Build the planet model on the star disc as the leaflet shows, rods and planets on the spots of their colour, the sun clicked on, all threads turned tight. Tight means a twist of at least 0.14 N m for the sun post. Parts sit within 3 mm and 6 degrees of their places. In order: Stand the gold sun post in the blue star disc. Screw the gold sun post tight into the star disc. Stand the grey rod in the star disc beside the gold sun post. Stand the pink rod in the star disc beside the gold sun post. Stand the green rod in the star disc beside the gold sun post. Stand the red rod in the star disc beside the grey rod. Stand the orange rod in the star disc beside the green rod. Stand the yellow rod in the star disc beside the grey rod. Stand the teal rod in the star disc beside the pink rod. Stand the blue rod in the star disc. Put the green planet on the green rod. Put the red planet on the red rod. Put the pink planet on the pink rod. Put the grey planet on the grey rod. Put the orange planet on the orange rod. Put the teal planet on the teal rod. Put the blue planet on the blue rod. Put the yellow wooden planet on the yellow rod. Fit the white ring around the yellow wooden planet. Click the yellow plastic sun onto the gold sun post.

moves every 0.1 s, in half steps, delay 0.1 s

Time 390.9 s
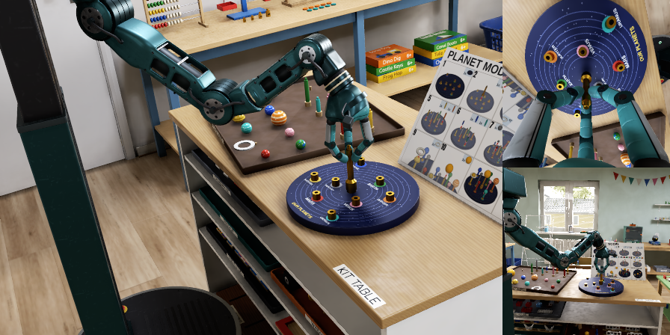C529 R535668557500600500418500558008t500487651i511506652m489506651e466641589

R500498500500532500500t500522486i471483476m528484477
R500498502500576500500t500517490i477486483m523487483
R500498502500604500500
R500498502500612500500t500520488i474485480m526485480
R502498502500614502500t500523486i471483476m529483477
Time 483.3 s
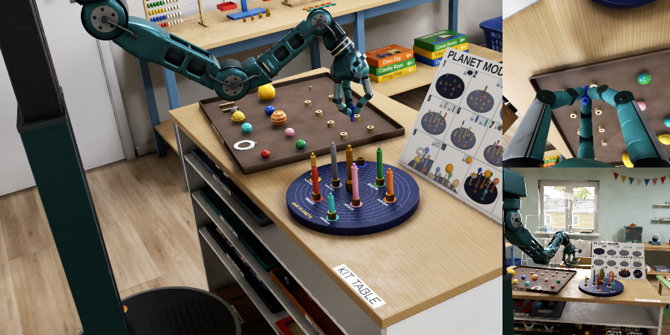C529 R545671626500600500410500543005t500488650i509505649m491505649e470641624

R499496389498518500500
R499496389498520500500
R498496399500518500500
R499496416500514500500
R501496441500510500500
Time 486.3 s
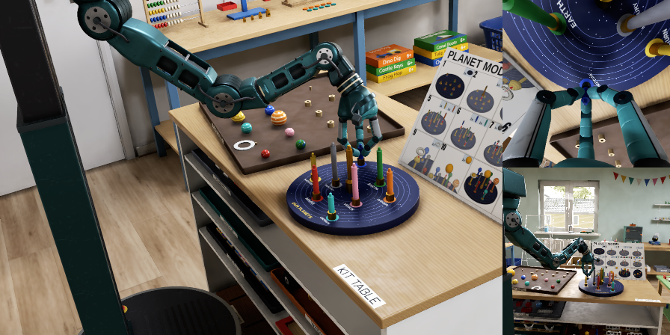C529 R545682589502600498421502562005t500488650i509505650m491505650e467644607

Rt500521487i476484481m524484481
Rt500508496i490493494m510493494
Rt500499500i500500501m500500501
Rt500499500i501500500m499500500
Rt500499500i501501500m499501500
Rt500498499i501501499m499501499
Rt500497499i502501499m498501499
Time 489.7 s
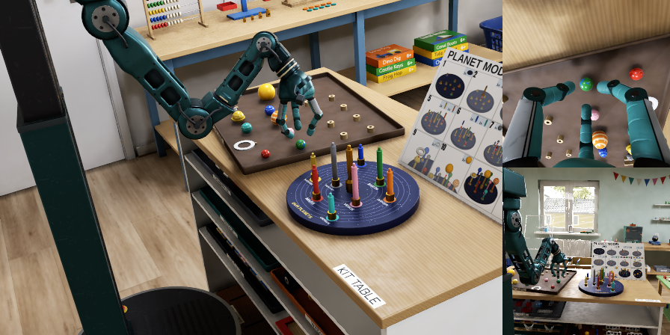C529 R510681627500600500409500542041t500471653i525514653m475514652e443663623

R500522500
R500544502
R498550502
R500540500500502500500
R500526500
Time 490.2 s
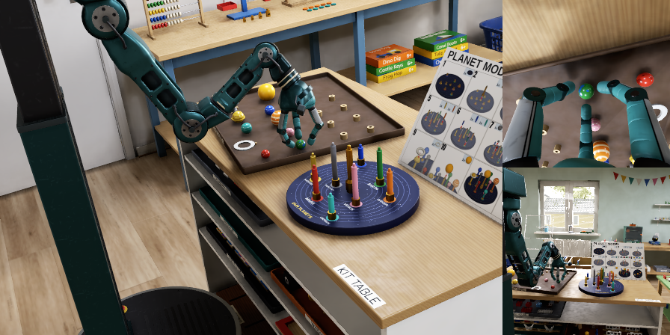C529 R510689627500600500409500542041t500471653i525514653m475514652e439665622

R500510500500500500500
hold
Rt500504500i497499500m502499500
Rt500509500i493496500m507496500
Rt500512500i490494500m510494500
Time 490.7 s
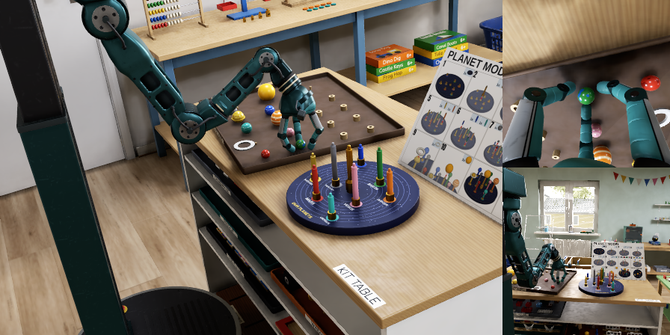C529 R510691627500600500410500543038t500473653i524514653m476514652e438666622

Rt500504498i495497498m505497498
Rt500502500i498499500m501499500
Rt500504498i496498498m503498498
Rt500508498i492495497m508496497
Rt500510496i488493495m512493495
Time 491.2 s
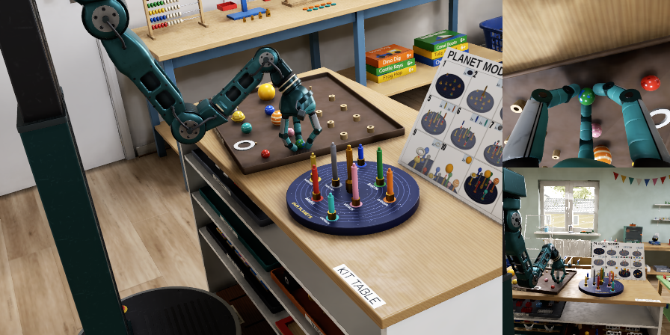C529 R510691627500600500410500543024t500480653i518511652m482511652e438666622

R500498500t500510496i488493494
R500494500
R500488500
R500482500
R500474498
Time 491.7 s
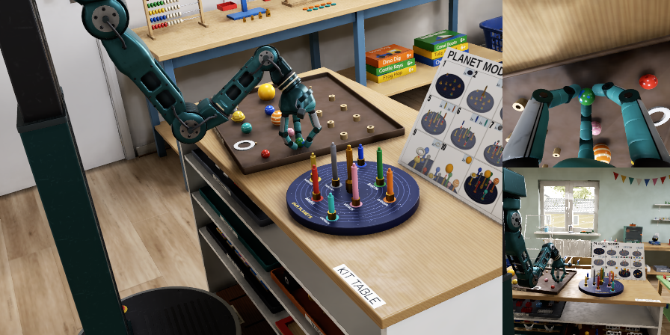C529 R510689627500600500410500543022t500481652i517510652m483510652e438665622

R509462488500502500500
R518450473500506500500
R532448450500510500500
R545454430500512502500
R551460419500514502500
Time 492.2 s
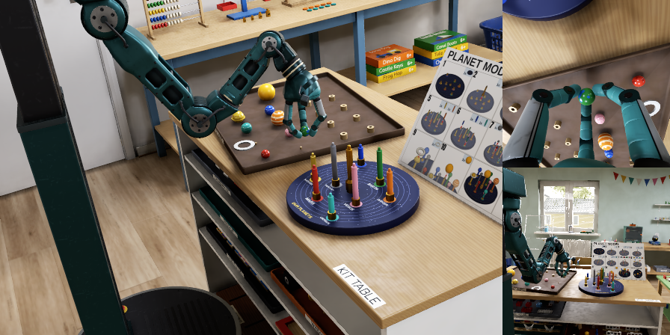C529 R515678619500600500412500547022t500481652i517510652m483510652e446662621

R554464416500514500500
R557468414498514498500
R557468414498514500500
R554468416500514500500
R554468416500514498500
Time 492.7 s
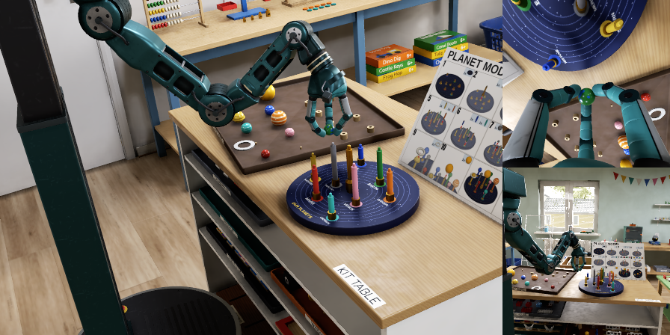C529 R529669597499600500419499558022t500481652i517510652m483510652e461651611

R555470414498514498500
R555468414498514498500
R554468416498514498500
R554468418498514500500
R548472427498514500500
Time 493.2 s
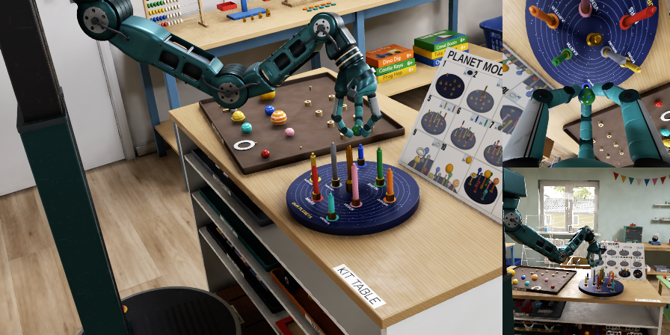C529 R544661574499600500427499568022t500481652i517510652m483510652e473636600

R541476440500510498500
R528484459500506498500
R518490475498504498500
R509496490
hold
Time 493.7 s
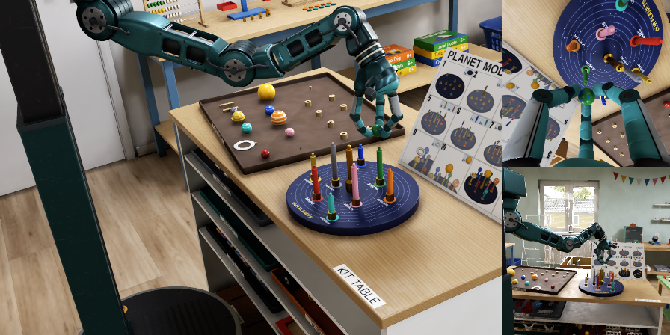C529 R552656562499600500432499573022t500481652i517510652m483510652e480620592

hold
hold
hold
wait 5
R500512498
R502524498
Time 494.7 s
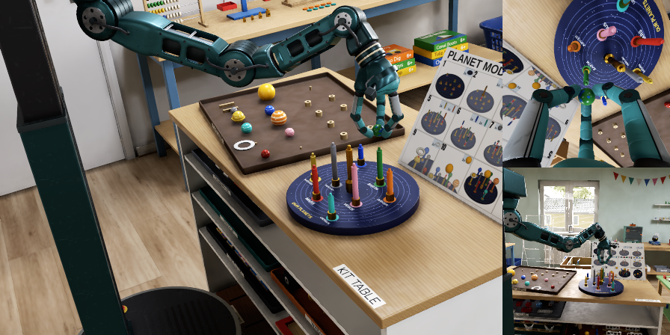C529 R552656562500600500432500573022t500481652i517510652m483510652e480620592

R500530500
R500530500
R500524500
R500516500
R500512500
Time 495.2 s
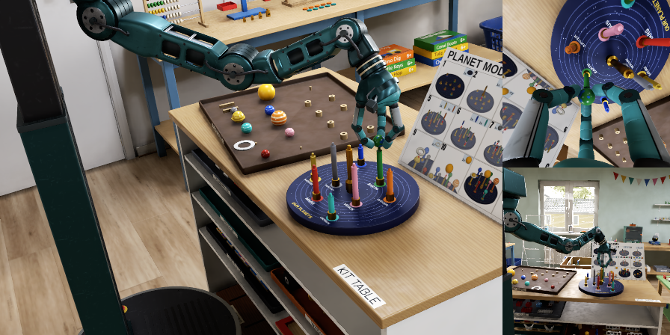C529 R552663562500600500432500573022t500481652i517510652m483510652e479622592

R500512500
hold
hold
hold
Rt500505498i494497497m506497497
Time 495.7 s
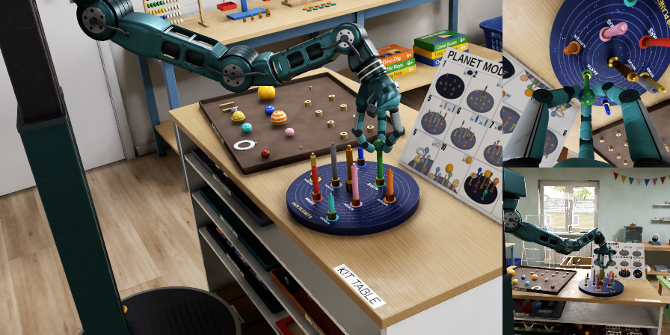C529 R552665562500600500432500573022t500481652i517510652m483510652e478623592

Rt500501500i499500500m501500500
Rt500499500i501500500m499500500
Rt500498500i501501500m499501500
Rt500498500i502501500m498501500
Rt500497500i502501500m498501500
Rt500495500i504502500m496502500
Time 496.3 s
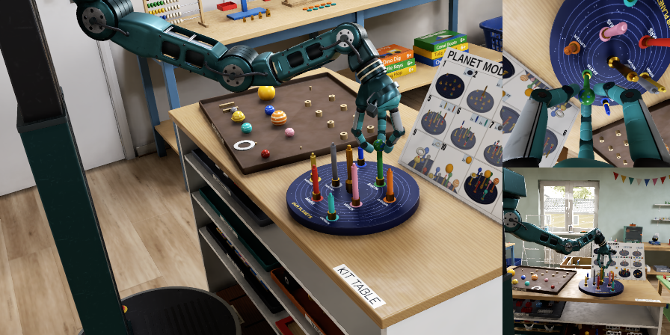C529 R552665562500600500432500573027t500479653i519511653m481511652e478623592

hold
Ri502501500
hold
R500494500
R500484500
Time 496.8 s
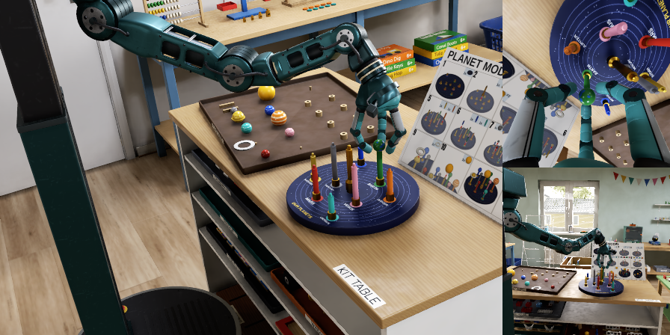C529 R552665562500600500432500573036t500474653i523513653m477513652e478623592

R497464503t500499500i501501500m499500500
R492444506
R479442518500496500500
R459460536500494500500
R441488552500492502500
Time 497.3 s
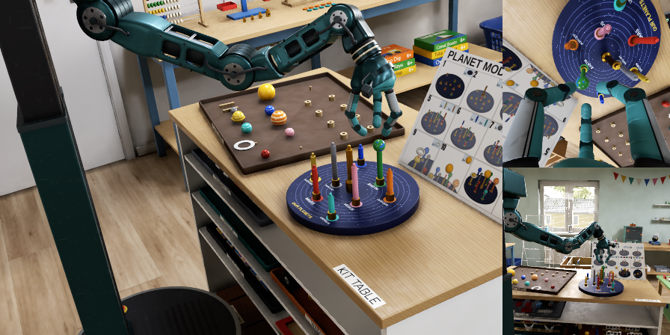C529 R549654564500600500431500572038t500473653i524514653m477514653e479622593

R430512562502490502500
R424528565502488502500
R423538567500488502500
R423540567500490502500
R423540567502490502500
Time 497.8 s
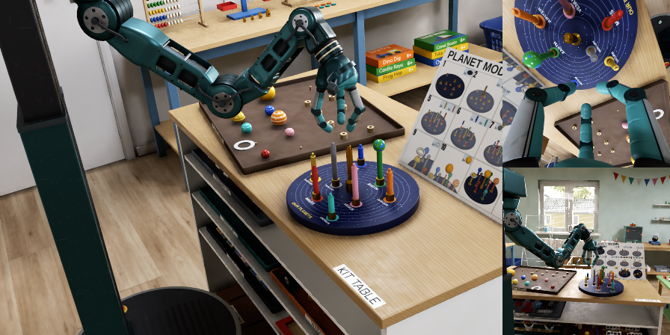C529 R531659581501600499424501565038t500473653i524514653m477514653e468642601

R423540567502490502500
R423542567502490502500
R424542565502488502500
R424540565502488502500
R424540565500490502500
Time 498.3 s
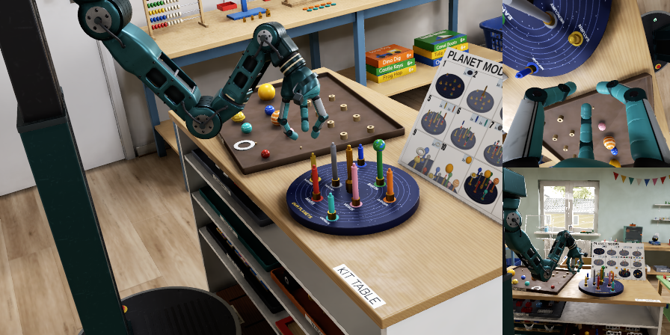C529 R511669598501600500418501557038t500473653i524514653m477514653e452658610

R423540567500490502500
R428538565502490500500
R431536560502490500500
R444530549500492502500
R459522536500494502500
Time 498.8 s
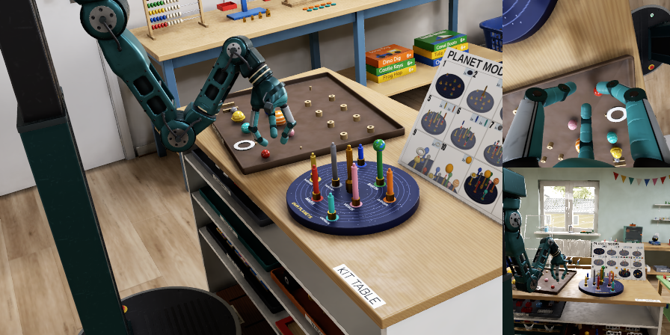C529 R491679615501600500413501550038t500473653i524514653m477514653e432668617

R474514523
R485510513502498500500
R492504506
hold
hold
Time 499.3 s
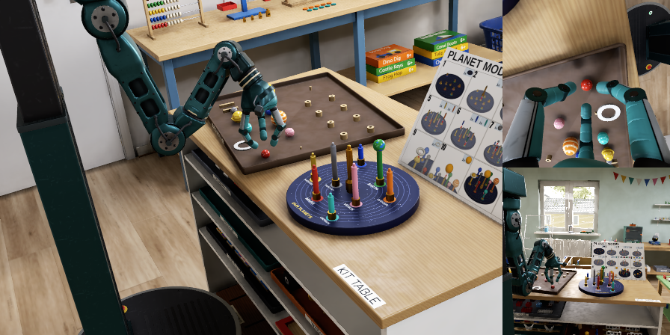C529 R486682619501600500412501548038t500473653i524514653m477514653e424670618

hold
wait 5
R500522502500498502500
R499542504
R500546502
R500538500
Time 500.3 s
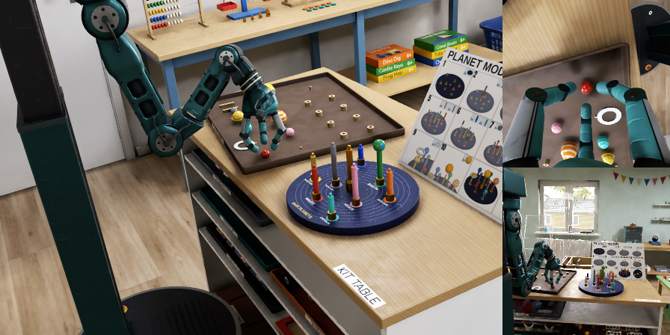C529 R486686620499600500412499547038t500473653i524514653m477514653e422671618

R500524500
hold
hold
Rt500504500i497498500m503499500
Rt500509500i492496500m507496500
